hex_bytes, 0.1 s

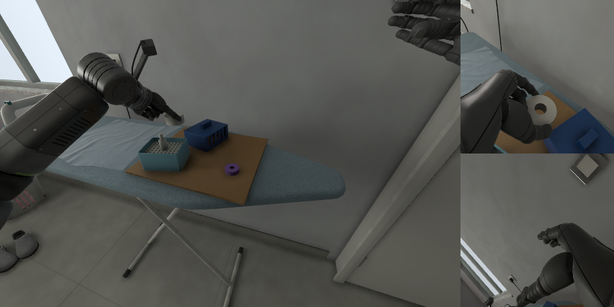R 243 -25 285, -92 -11 38, 40 -35 85, 96, tips 15 -12 123, 21 106 124, 4 106 125, -13 107 122, -28 104 102. L -186 188 512, 51 74 43, 64 1 -77, 33, tips 15 -13 124, 15 -80 126, 6 -43 65, -10 -40 58, -21 -40 53. Camera 1177, -1 55 83, 100 3 0

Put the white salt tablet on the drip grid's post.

8008008008008008000008008008008008008008008008008008008008008008007BD8B573F83E7FB7B7CDF8008008008008008008008008008008008007FB7F47F4
